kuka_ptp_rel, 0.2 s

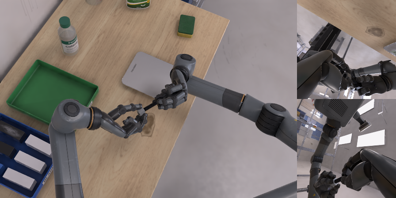R joints 63 4 -53 42 -10 96 20, 492 189 249, -23 96 15, -77 -27 57, 7, tips 17 37 123, 25 61 124, 6 61 124, -14 43 57. L joints 30 89 -32 89 -23 95 -44, 479 258 254, 24 -97 0, 70 17 69, 12, tips 16 -33 123, 25 -61 124, 6 -62 124, -13 -41 57. Torso joints 656. Camera 88 456 1223, 39 -22 -89, -35 -93 8

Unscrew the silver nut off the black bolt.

R: PTP_REL {A1 8.59, A2 -0.31, A3 -3.27, A4 -8.66, A5 -7.82, A6 8.53, A7 -20.43}
R: GRIP(0.3)
L: PTP_REL {A1 3.64, A2 -5.73, A3 -5.77, A4 -5.09, A5 8.59, A6 7.23, A7 18.89}
L: GRIP(0.0)
L: SET_thumb({thumb_x -0.1, thumb_y 2.4, thumb_z 2.0})
L: SET_index({index_x 0.0, index_y -1.1, index_z 0.6})
L: SET_middle({middle_x 0.0, middle_y -1.2, middle_z 0.6})
L: SET_ring({ring_x -0.1, ring_y -1.1, ring_z -0.9})
